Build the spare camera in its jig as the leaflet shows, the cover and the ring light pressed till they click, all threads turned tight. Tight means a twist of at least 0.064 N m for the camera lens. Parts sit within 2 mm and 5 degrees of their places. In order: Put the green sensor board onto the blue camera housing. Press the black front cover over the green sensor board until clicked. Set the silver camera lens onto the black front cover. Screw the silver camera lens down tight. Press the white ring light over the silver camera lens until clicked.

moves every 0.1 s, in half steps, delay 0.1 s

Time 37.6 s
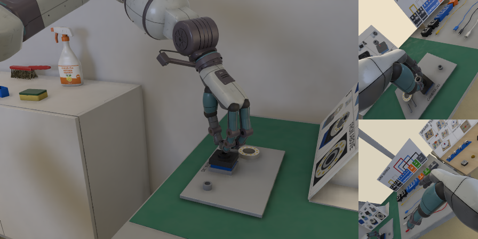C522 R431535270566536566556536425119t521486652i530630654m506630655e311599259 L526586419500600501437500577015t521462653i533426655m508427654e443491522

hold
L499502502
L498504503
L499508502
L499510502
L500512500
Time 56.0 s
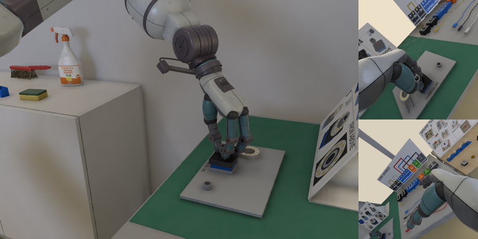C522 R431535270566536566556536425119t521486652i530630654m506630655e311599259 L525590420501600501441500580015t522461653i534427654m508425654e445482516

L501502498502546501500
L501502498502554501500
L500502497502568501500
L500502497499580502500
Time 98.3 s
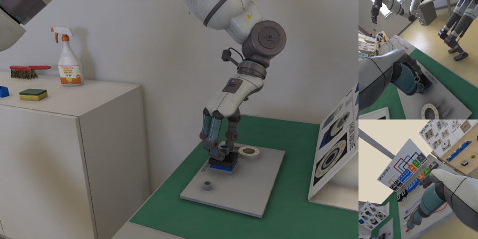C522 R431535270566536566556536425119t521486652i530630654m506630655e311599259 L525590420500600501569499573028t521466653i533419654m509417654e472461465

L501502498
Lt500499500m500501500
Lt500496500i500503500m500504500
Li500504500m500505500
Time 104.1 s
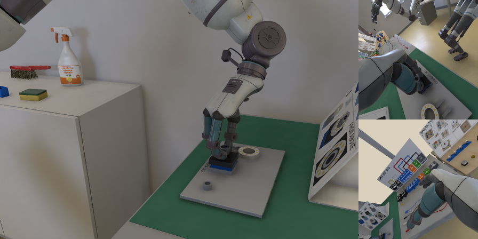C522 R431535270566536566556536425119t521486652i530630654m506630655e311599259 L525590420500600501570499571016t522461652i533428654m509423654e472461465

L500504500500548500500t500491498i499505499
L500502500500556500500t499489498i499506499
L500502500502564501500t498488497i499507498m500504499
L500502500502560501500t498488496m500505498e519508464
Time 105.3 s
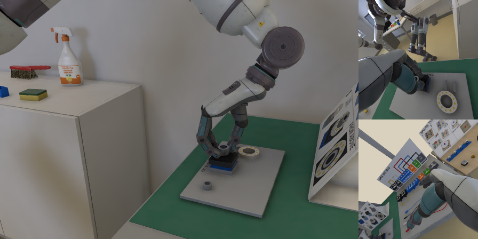C522 R431535270566536566556536425119t521486652i530630654m506630655e311599259 L525590420500600501599499512012t525459652i533431654m508424654e478465457

L500500497500496500500t500501500i500499500m500499500
L500500497500488500500
L501500498500472500500t499501500i500499500m500499500
L501500498500448500500t499501500i500499500m500499500
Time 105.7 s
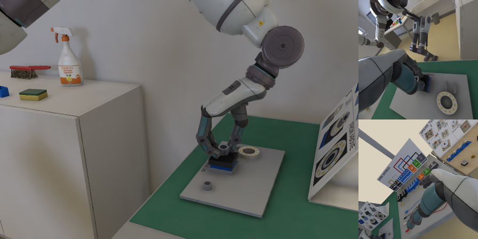C522 R431535270566536566556536425119t521486652i530630654m506630655e311599259 L525590420500600501598499517015t526461652i534430654m508422654e478464457

L500500500500430500500t499504500i500496500m500496500e480490530
L500500500500426500500
L500500500498430499500i500496500
L501500498498432499500m500501500
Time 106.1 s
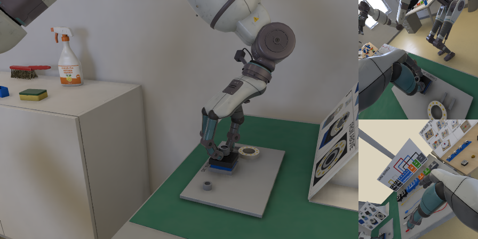C522 R431535270566536566556536425119t521486652i530630654m506630655e311599259 L525590419500600502577499564023t525465652i534426654m508419654e473462463

L500500500497434500500t498500500i500494500m500501500
L500498500498436499500m501500500
L499500502498448499500t497501501i500495501
L499498502498470499500
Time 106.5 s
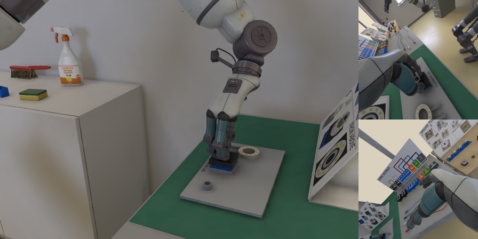C522 R431535270566536566556536425119t521486652i530630654m506630655e311599259 L525590419500600501547499589025t523465653i534420654m509419654e469459468

L500500500m500499500
hold
hold
Lt500498500i500502500
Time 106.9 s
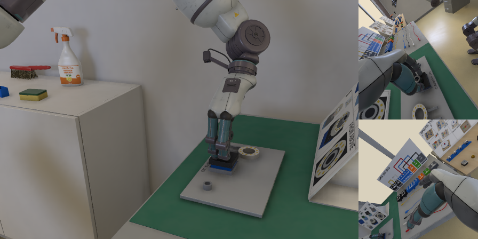C522 R431535270566536566556536425119t521486652i530630654m506630655e311599259 L525590419500600501539499592028t522466653i534419655m509418654e467458470

Lt500494500i500505500m500504501
Li500506500
Lt500495500i500506500m500505500
Lt499500500i500506500m500506500
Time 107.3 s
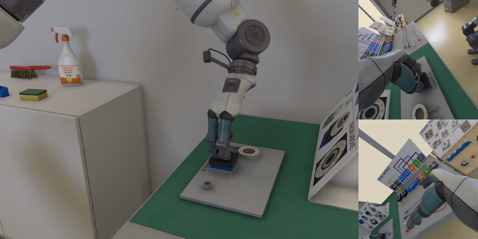C522 R431535270566536566556536425119t521486652i530630654m506630655e311599259 L525590419500600501539499592019t522462654i534424655m509421655e467458470

Li500506500m500501500
Lt500496499i500502499m500502499
Lt501488497i499502498m500503498
Lt501485496i499503498m499505497
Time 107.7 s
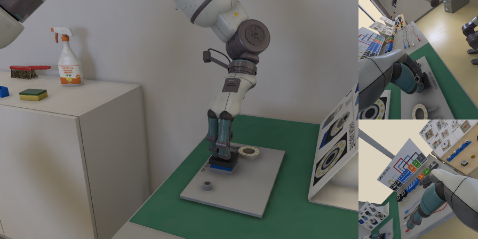C522 R431535270566536566556536425119t521486652i530630654m506630655e311599259 L525590419500600501539499592017t522463654i534427655m509423655e467458470

L500502500500512500500
L500504500500528500500t501489497i499505499
L500506500500550500500m500506498e528518476
L498504499502564501500t500488497i499506498
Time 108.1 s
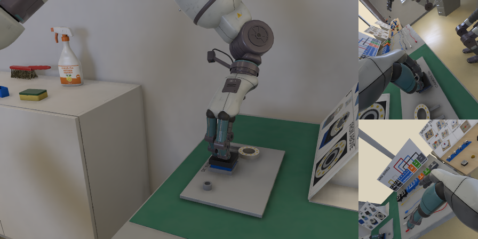C522 R431535270566536566556536425119t521486652i530630654m506630655e311599259 L525590420500600500555500584015t523460653i534427655m508423654e469460468

L498504499502574501500t499486496i499507498m500507498
L498504499502576501500t498485495
L499504502502576501500i499506498
L500504500502572501500t495485496
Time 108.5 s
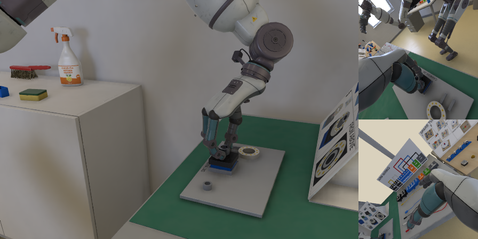C522 R431535270566536566556536425119t521486652i530630654m506630655e311599259 L525590420501600500585499552012t526459653i534429654m508424654e474463464

L498504499502562501500t494487496m500507497
L498504499502550501500
L498504499502532501500t491488496
hold
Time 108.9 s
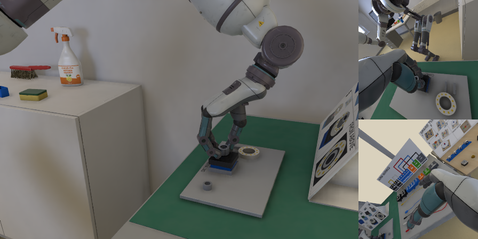C522 R431535270566536566556536425119t521486652i530630654m506630655e311599259 L525590420500600500599500513009t528457652i533431653m508424654e478465458

hold
L500502497t493491497i500501500
L500500497500498500500t496496499m500503499
L500500497500490500500t500501500i500499500m500499500
L500500497500478500500
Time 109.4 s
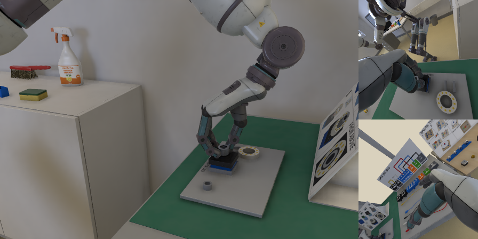C522 R431535270566536566556536425119t521486652i530630654m506630655e311599259 L525590420500600501599500513009t528457652i533431653m508424655e478465457

L500500497500456500500i500499500e491494516
L500502497500432500500t499501500i500499500m500499500
L500502497498412499500t499502500i500497500m500498500
L501500498498398499500t498506500i500492500m500495499
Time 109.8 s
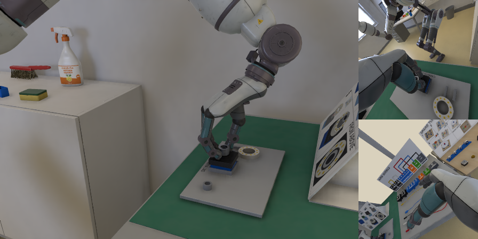C522 R431535270566536566556536425119t521486652i530630654m506630655e311599259 L525590420500600502592499540013t528459653i533430653m508422655e476464460

L501500498498392499500t496507500i500488500e450464543
L500500500498390499500t494507500i500489501m501498500
L500500500498392499500t496502500i500495501
L500498500498392499500i500500501
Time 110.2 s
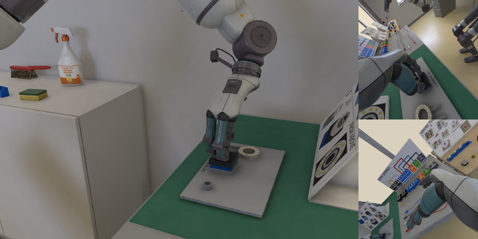C522 R431535270566536566556536425119t521486652i530630654m506630655e311599259 L525590419499600502533499594030t523467653i534417654m508417654e465455470

L502498501498390496500t499499500
L502498501500394497500
L499498502500410497500
L497500500500432497500
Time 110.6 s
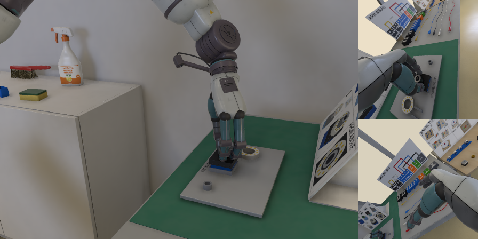C522 R431535270566536566556536425119t521486652i530630654m506630655e311599259 L526590419499600501469499595028t522466653i534418655m509418654e456450474

L498500499500460497500
L500500500
hold
hold
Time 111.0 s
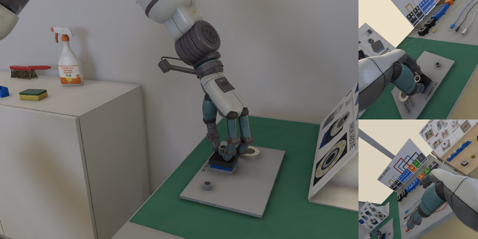C522 R431535270566536566556536425119t521486652i530630654m506630655e311599259 L525590419499600501440499580028t522466653i533418655m509418654e452448478

hold
Lt500498500i500503500m500503500
Lt500496500i500505500m500505500
Li500505500m500505500
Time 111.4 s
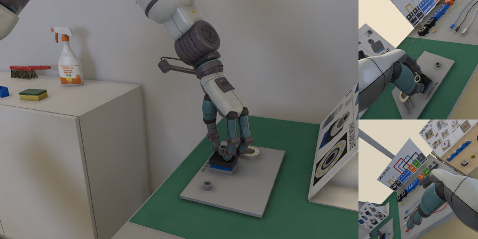C522 R431535270566536566556536425119t521486652i530630654m506630655e311599259 L525590419500600501440499580026t522466653i534420655m509419655e452448479

Lt500497500i500505500m500505500
Lt500497500i500505500m500505500
Lt500502500i500506500m500505500
Lt500498499i500502499m500501499
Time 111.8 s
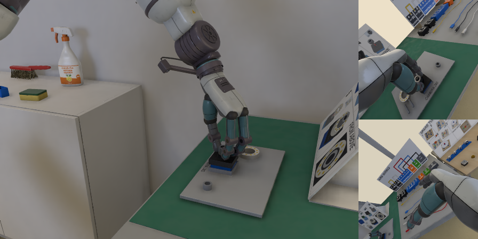C522 R431535270566536566556536425119t521486652i530630654m506630655e311599259 L525590419500600501440499580018t522463653i534425655m509425655e452449479

Lt500491498i499503498m500503498
Lt501484496i499504498m500505497
Lt501485496i499506498m500506497
L500502500500508500500i499507498m499508497
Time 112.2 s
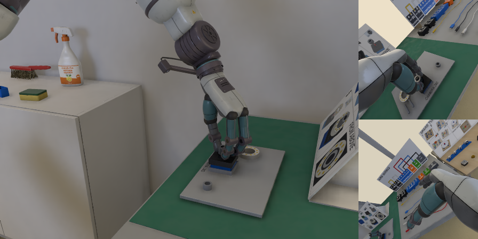C522 R431535270566536566556536425119t521486652i530630654m506630655e311599259 L525590419500600501440499580016t521461653i534426654m509425655e452449479

L500504500500524500500
L500506500500550500500
L498506499500582500500
L498506499502604501500
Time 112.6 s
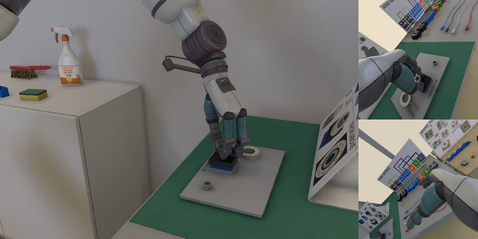C522 R431535270566536566556536425119t521486652i530630654m506630655e311599259 L525590419501600501460500592015t523461652i534426654m508426654e454449477

L497504500500614503500
L497504500502616504500
L496506502502616504500t493488497e567548461
L493506502502616504500
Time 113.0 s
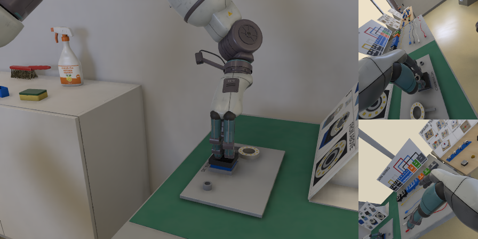C522 R431535270566536566556536425119t521486652i530630654m506630655e311599259 L526590419502600500535499594013t529460652i534425655m507429653e464456472

L490506503502616504500t490487496i498509497m501501499
L492506504502606504500m501497501
L494508505504592505500i498513496e539524452
L495510506503572502500e528514456
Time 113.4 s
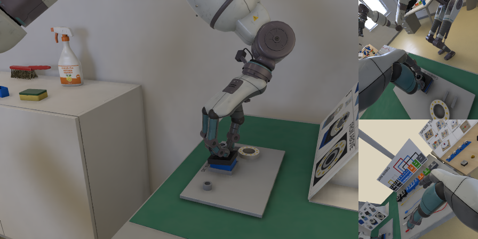C522 R431535270566536566556536425119t521486652i530630654m506630655e311599259 L526590419501600500589499546012t526460652i534422655m508433651e474463464

L494510505503556502500t492489497i498513496m501494503
L492508507502538504500t490489497i498512497
L494510508502522504500
Li498515495m501493503
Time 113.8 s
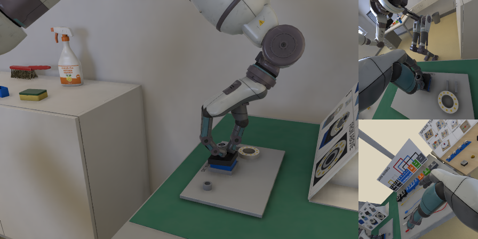C522 R431535270566536566556536425119t521486652i530630654m506630655e311599259 L525590419501600500599499514011t521460652i533423655m508434650e478465458

Lt498487496i498515495m501494504
hold
L498506506t499490497i499511497m501495503
L498504506t499496499i500504499m500498501
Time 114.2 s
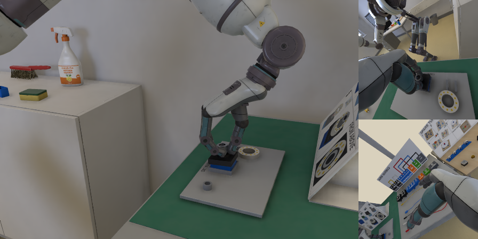C522 R431535270566536566556536425119t521486652i530630654m506630655e311599259 L525590419500600501599499512010t520460652i534423655m508435650e478465457

L498502506t500501500i500499500m500499500
hold
L499502504t500501500i499499500m500498500
Lm500497501
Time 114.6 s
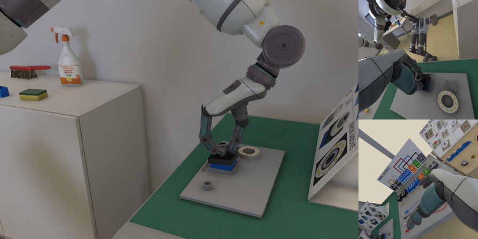C522 R431535270566536566556536425119t521486652i530630654m506630655e311599259 L525590419500600501599500512013t520462653i534421655m508435650e478465457

Lt500503500i500497500m500494501
Lt500508500i500493499m500485503
Lt501513500i500491499m501480504
L499502502i500494499m501477504
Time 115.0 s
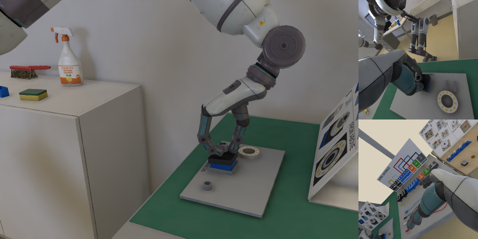C522 R431535270566536566556536425119t521486652i530630654m506630655e311599259 L525590420500600501599500512025t520466653i533417655m508425651e478465457

Lt501504500m501490502
Lt501499501m501498501
Lm500503500
L500498500t500502500i500497500m500499500
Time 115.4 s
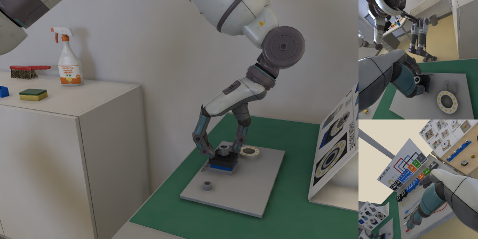C522 R431535270566536566556536425119t521486652i530630654m506630655e311599259 L525590420500600501599500512040t521472653i533413654m509412654e478465457

L500488500t500506500i500493500m500494500
L502476501498496499500t500509500i500490500m500490500
L508468506498482499500t500511500i500489500m500489500
L515468514498466499500
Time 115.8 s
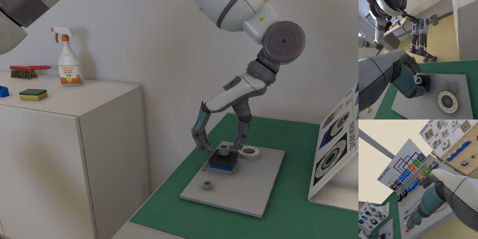C522 R431535270566536566556536425119t521486652i530630654m506630655e311599259 L525587420500600500599499514054t521479653i533404654m509404654e477464458

L522480521500450500500
L526492522500442500500
L528500523500440500500
L529500522498440499500e486496525
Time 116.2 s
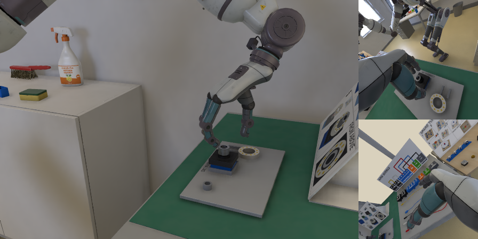C522 R431535270566536566556536425119t521486652i530630654m506630655e311599259 L530583424501600501588499547066t521485653i533399654m509399654e474462463

L529498522498440499500
L528498523498438499500
L528500523498438499500
L528500523498440499500
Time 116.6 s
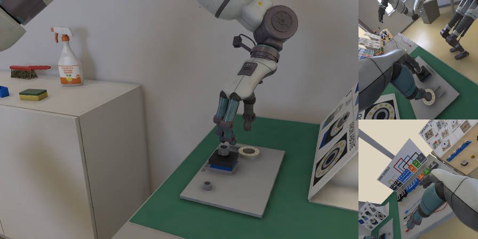C522 R431535270566536566556536425119t521486652i530630654m506630655e311599259 L535583428500600501561499579066t521485653i533399654m509399654e471462468

L529500522498440499500
L527500520500440500500
L526506522501440498500
L524512521500444497500
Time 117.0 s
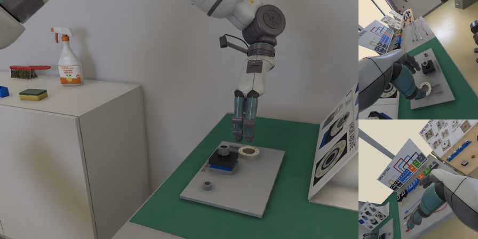C522 R431535270566536566556536425119t521486652i530630654m506630655e311599259 L542583433500600501518499598066t521485653i533399654m509399654e467459472

L518532516500460497500
L511548508498476499500
L505550504
L502536501
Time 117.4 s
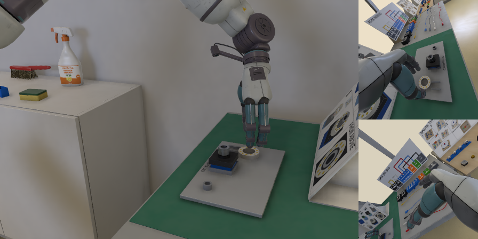C522 R431535270566536566556536425119t521486652i530630654m506630655e311599259 L544590435500600500498500600066t521485653i533399654m509399654e467461475

L500516500501500498500
hold
hold
hold
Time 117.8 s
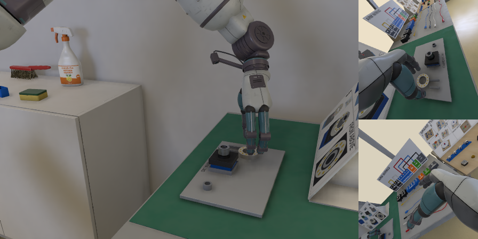C522 R431535270566536566556536425119t521486652i530630654m506630655e311599259 L545593435501600501498499600066t521485653i533399654m509399654e468463476

L500502500
hold
hold
L497504498
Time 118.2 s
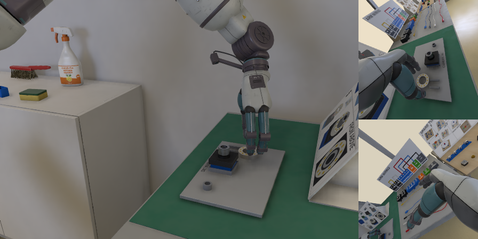C522 R431535270566536566556536425119t521486652i530630654m506630655e311599259 L545593435501600501498499600066t521485653i533399654m509399654e468463476

L495508496
L495510496
L497510498
L497512498
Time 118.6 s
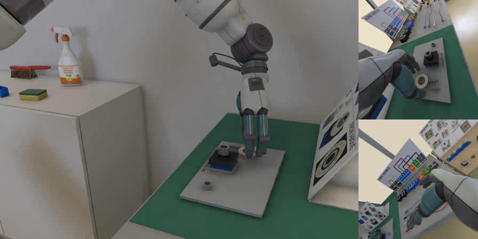C522 R431535270566536566556536425119t521486652i530630654m506630655e311599259 L544595434501600501498499600066t521485653i533399654m509399654e469464476

L498512499
L498512499
L498512499
L498512499
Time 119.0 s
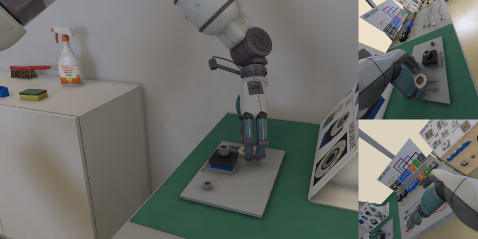C522 R431535270566536566556536425119t521486652i530630654m506630655e311599259 L543597434501600501498499600066t521485653i533399654m509399654e469465476

L500512500
L500512500
L500500500
hold
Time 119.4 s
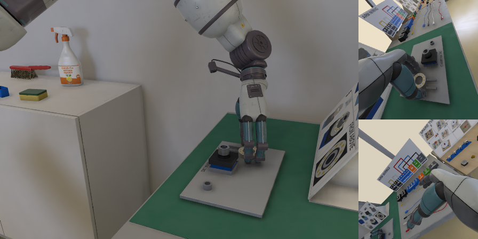C522 R431535270566536566556536425119t521486652i530630654m506630655e311599259 L543598434501600501498499600066t521485653i533399654m509399654e470466477

hold
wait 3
Lt500498500
Lt500495500i500504500m500503500
Lt500494500i500505500m500505500
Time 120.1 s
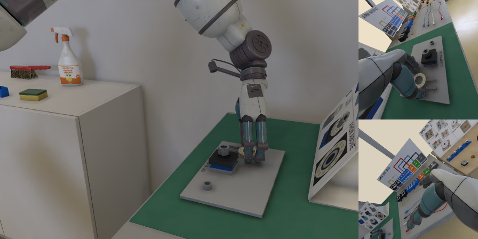C522 R431535270566536566556536425119t521486652i530630654m506630655e311599259 L543598434501600501498499600064t521484653i533399654m509399654e470466477

Li500505500
Lt500496500i500505500m500505500
Lt500496500i500504500m500504500
Li500504500m500504500
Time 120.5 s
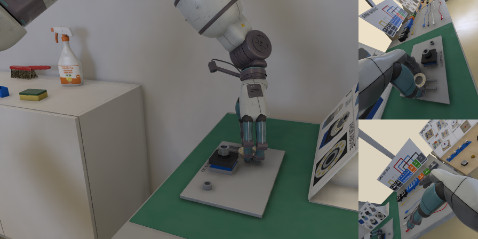C522 R431535270566536566556536425119t521486652i530630654m506630655e311599259 L543598434501600501498499600054t521479653i533405654m509405654e470466477

Lt500496500i500504500m500504500
Lt500496500i500504500m500504500
Lt500496500i500504500m500504500
Lt500501500i500500501m500499500
Lt500497500i500501500m500501500
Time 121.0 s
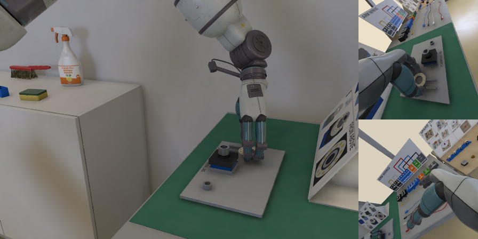C522 R431535270566536566556536425119t521486652i530630654m506630655e311599259 L543598434501600501498499600047t521477653i533410655m509409654e470466477

Lt501493499i500502499m500502499
Lt501489498i500503499m500504499
hold
L500498500i499505499m500505499
L500490500
L500478500
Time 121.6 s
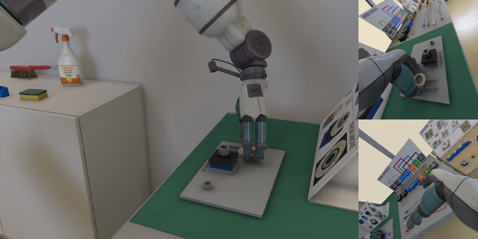C522 R431535270566536566556536425119t521486652i530630654m506630655e311599259 L543598434501600501498499600045t521475653i534410654m509410654e470466477

L498466499
L498454499
L498442499
L488444489500510500500
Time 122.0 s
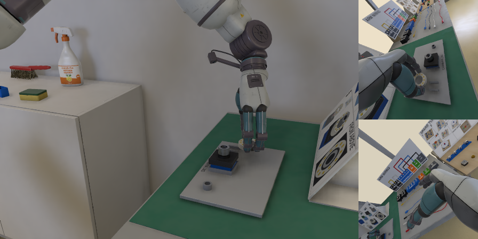C522 R431535270566536566556536425119t521486652i530630654m506630655e311599259 L543589434501600501498499600045t521475653i533410654m509410654e466460475

L474456478500520500500
L461476465500530503500
L455490461500536503500
L453498459500538503500
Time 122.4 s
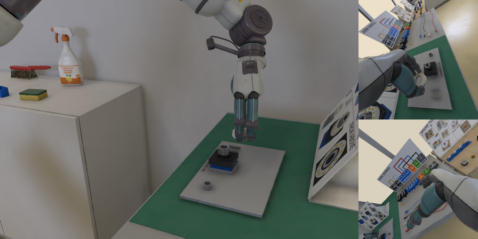C522 R431535270566536566556536425119t521486652i530630654m506630655e311599259 L537583429501600501512499599045t521475653i533410654m509410654e463456473

L452502461500538500500
L458500463500534500500
L464500468499528502500
L475502476500520503500
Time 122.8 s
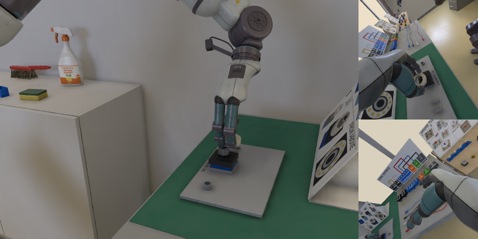C522 R431535270566536566556536425119t521486652i530630654m506630655e311599259 L528583422501600501537499593044t521475653i533410654m509410654e464455471

L484506485499512502500
L490506493500506500500
hold
hold
